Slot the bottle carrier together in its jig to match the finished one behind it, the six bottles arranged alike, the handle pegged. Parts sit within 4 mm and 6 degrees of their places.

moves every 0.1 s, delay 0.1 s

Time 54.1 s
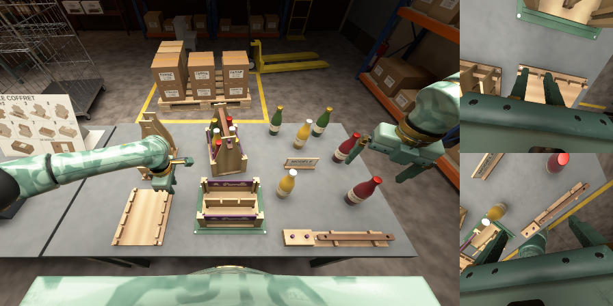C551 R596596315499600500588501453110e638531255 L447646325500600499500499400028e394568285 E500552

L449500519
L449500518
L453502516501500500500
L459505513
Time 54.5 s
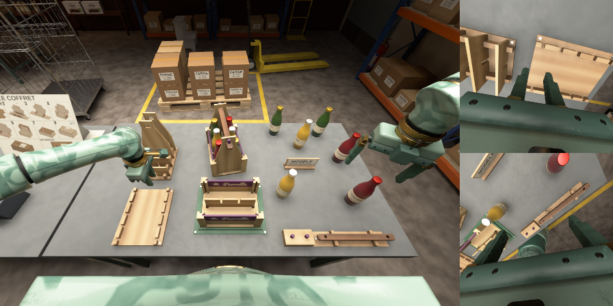C551 R596596315499600500588501453110e638531255 L429646333500600499500499400028e387565280 E500552

L471508508
L483509504
L493506502
hold
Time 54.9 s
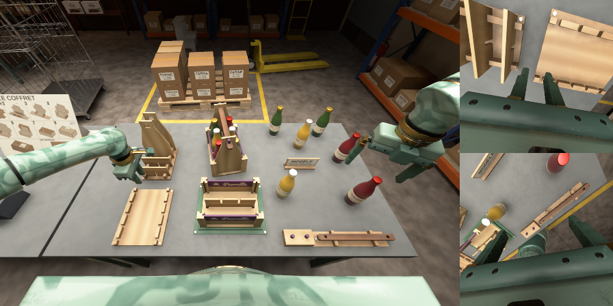C551 R596596315499600500588501453110e638531255 L415650337500600500500500400028e385565278 E500552

hold
hold
hold
B504499500
B510499500
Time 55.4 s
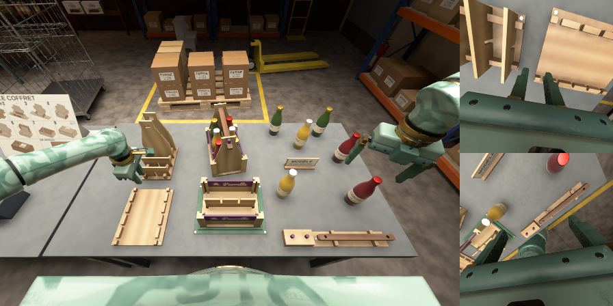C551 R596596315500600500588501453110e638531255 L415650337500600500500500400028e385565278 E500552

B516499500
B521499500
B523499500
B523499500
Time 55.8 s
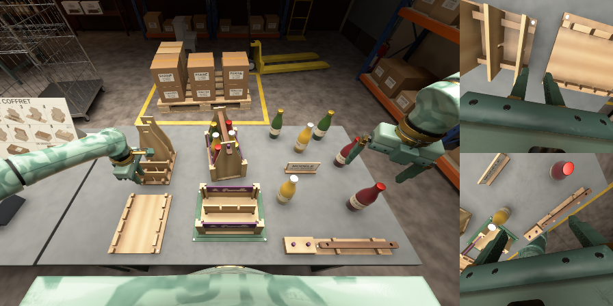C551 R596596315500600500588501453110e638531254 L415650337500600500500500400028e385565277 E500552

B520499500
B516499500
B508499500
hold
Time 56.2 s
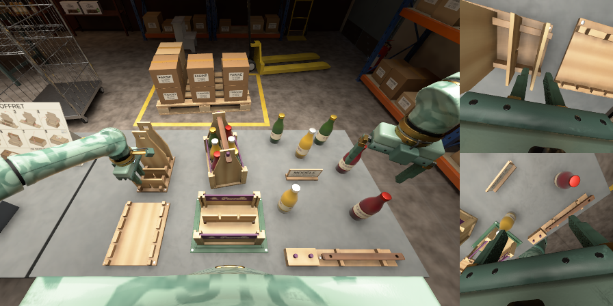C551 R596597315499600500588501453110e638531254 L415650337500600500500500400028e385565277 E500552

hold
hold
hold
L500501501
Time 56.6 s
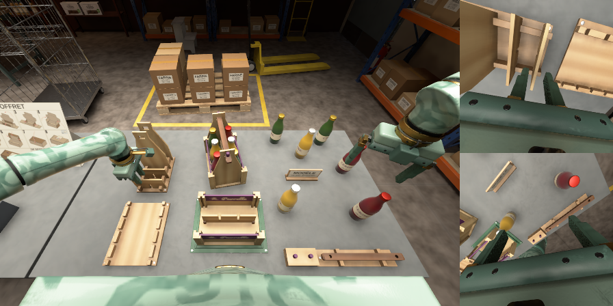C551 R596596315500600500588501453110e638531256 L415650337500600500500500400028e385565278 E500552

L500505500
L500509499
L500514500
L500516501499500500500
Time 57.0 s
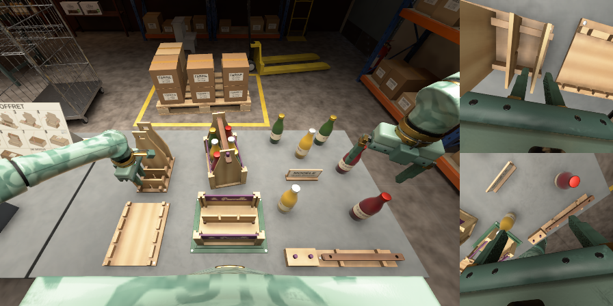C551 R596596315500600500588501453110e638531255 L415653337500600500500500400028e386566278 E500552

L500514500
L500510500
L500505500
hold
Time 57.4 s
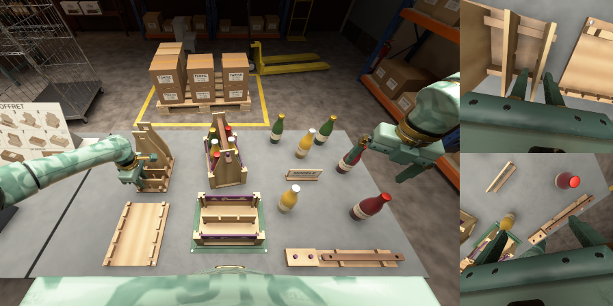C551 R596596315500600500588501453110e638531255 L415658337500600499500499400028e388569279 E500552

hold
L499500500500500500472
hold
hold
hold
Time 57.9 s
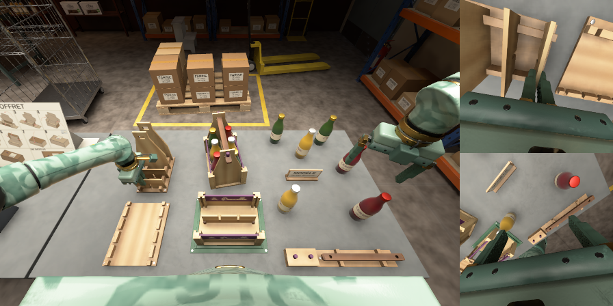C551 R596596315500600500588501453110e638531255 L415659337500600499500499400005e389570279 E500552

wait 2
L500490500
L501480500
L501469499
L503461499500499500500
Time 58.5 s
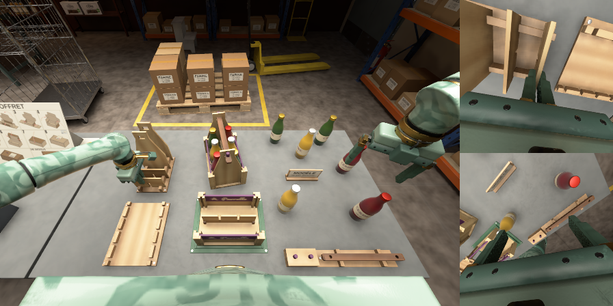C551 R596596315500600500588501453110e638531255 L415656337500600499500499400005e387568279 E500552

L509455496500497500500
L516455493500494500500
L525462488499490500500
L533473485499486499500
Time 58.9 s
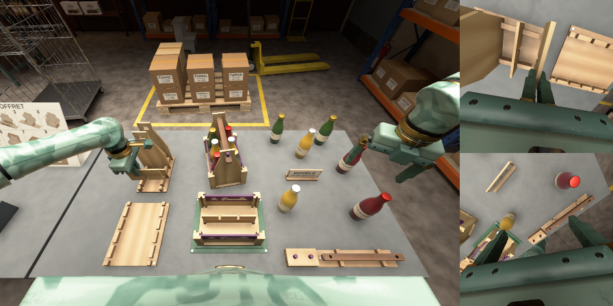C551 R596596315500600500588501453110e638531255 L418639336500600500503500400005e382560277 E500552

L539484483499483499500
L541492482499482500500
L541497482499482500500
L540498483500481500500
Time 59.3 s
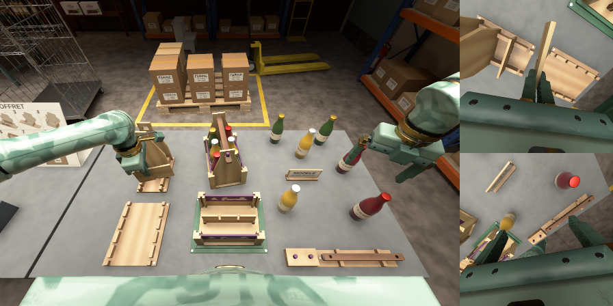C551 R596596315500600500588501453110e638531255 L432629330500600499525499403005e383558280 E500552

L539499483500481500500
L537500483499481499500
L536500484499481499500e517501516
L536499484500481500500
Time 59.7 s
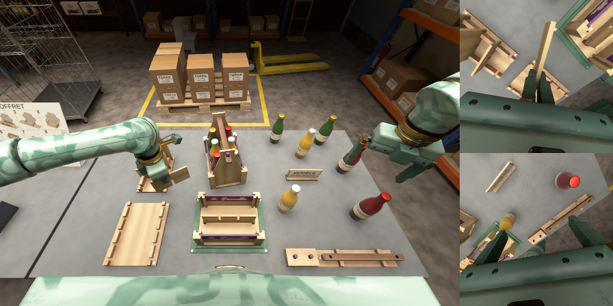C551 R596596315500600500588501453110e638531255 L450629322500600499553499415005e389560286 E500552

L536499484500481500500
L536500484500481500500
L536500484500481500500
L536499484500481499500
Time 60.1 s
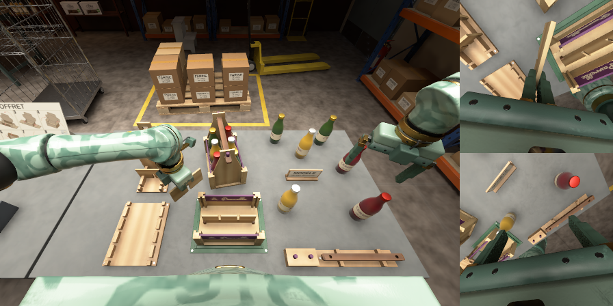C551 R596596315500600500588501453110e638531255 L465629316499600499575500434005e398560293 E500552

L537499484500481499500
L537499484500481499500
L538499484500481500500
L538500483499481500500
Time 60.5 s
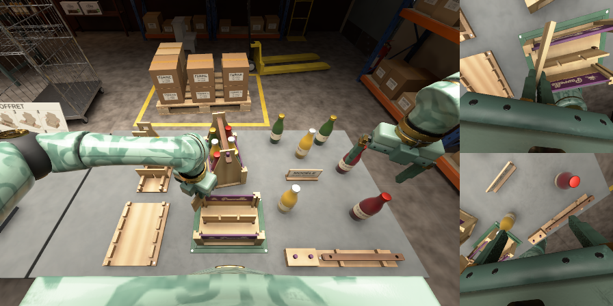C551 R596596315500600500588501453110e638531255 L481629309500600499590500457005e410562300 E500552

L540500482499481499500
L541501482500481499500
L540503482500483500500
L536506484500486500500
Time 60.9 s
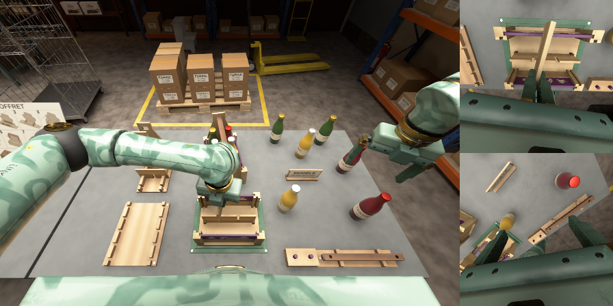C551 R596596315500600500588500453110e638531255 L498629302500600499599500484005e426562305 E500552

L526509488500490499500
L515510493500494499500e514512496
L506507496
hold
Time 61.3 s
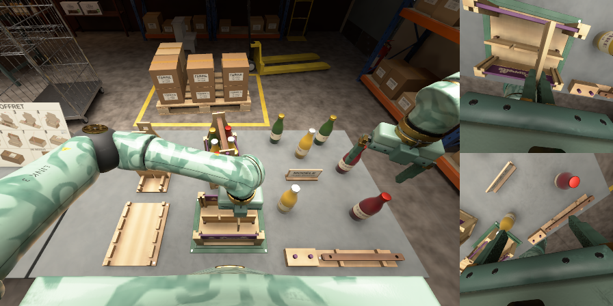C551 R596597315499600500588501453110e637531255 L509632297499600498600501499005e438565305 E500552

hold
hold
L500501500502500500500
L499503499504499500500
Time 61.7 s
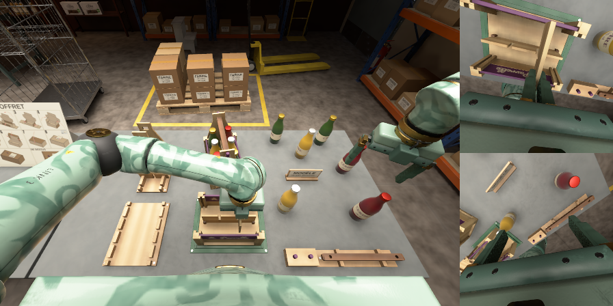C551 R596597315499600500588501453110e638531255 L510633296500600499600500500005e439566305 E500552

L499504498
L500503499
L500502499
L500502499
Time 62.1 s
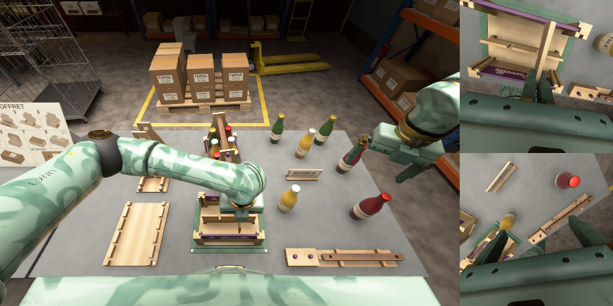C551 R596597315499600500588501453110e638531255 L510635296500600502600500501005e439567305 E500552

L500502499499500500500
L500503500498500500500
hold
L499500500499500500500
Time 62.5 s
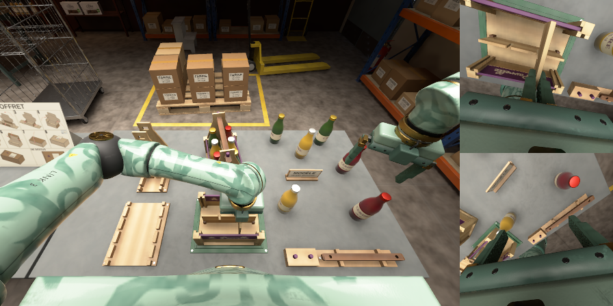C551 R596597315499600500588501453110e638531255 L510636296500600500600500500005e439568304 E500552

hold
L500500500
hold
L500501500
L500507500
